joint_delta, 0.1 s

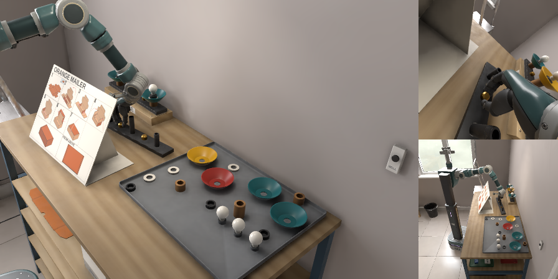R joints -8 108 -91 76 52 60 31, 125 -637 38, 0 0 -100, 95 33 0, 16, tips 14 32 124, 23 63 125, 6 62 125, -10 43 56, -22 42 51. Torso joints 789. Base. Camera -1231 -330 787, 76 -40 -52, -45 -89 3

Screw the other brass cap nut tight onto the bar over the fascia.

R500500501501499499499502t501499500i500502500m500502499r500500500l500500500 B500500500
